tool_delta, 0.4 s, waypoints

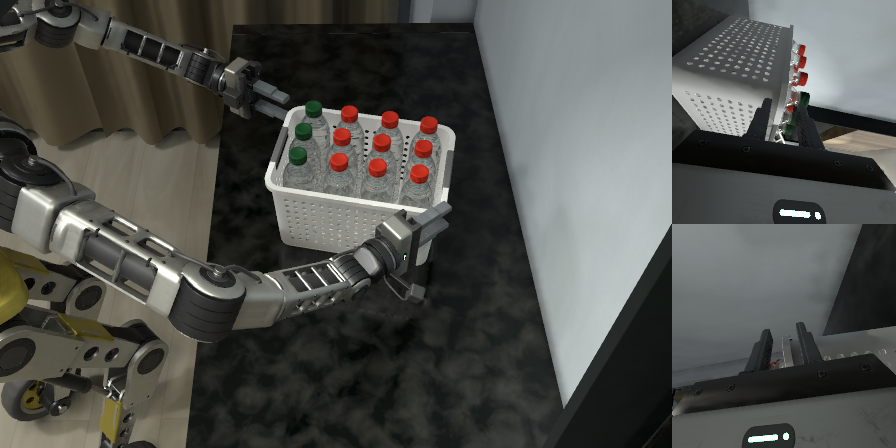R 187 959 793, 79 0 62, 0 100 0, 34. L -100 956 1071, 84 0 -54, 0 -100 0, 34. Camera 1869, 0 78 63, 100 -1 0

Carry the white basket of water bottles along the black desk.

R547489451500499500548 L496508441501501499569
